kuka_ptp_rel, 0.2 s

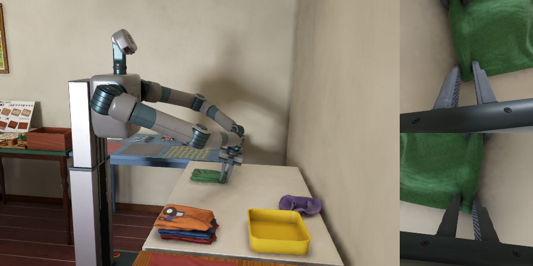R joints 66 -12 -88 48 -96 79 -30, 568 202 800, -24 15 -96, 97 1 -24, 22. L joints 72 48 -99 84 96 -73 -55, 568 326 801, -24 -16 -96, -97 0 24, 23. Torso joints 773. Base. Camera 626 -1589 1472, -11 97 -22, 99 11 2

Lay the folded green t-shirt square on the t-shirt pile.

R: PTP_REL {A1 -0.02, A2 0.17, A3 -0.04, A4 0.54, A5 -0.05, A6 0.01, A7 0.38}
R: GRIP(17.3)
L: PTP_REL {A1 -0.03, A2 0.39, A3 -0.06, A4 1.04, A5 -0.63, A6 0.46, A7 0.72}
L: GRIP(17.6)
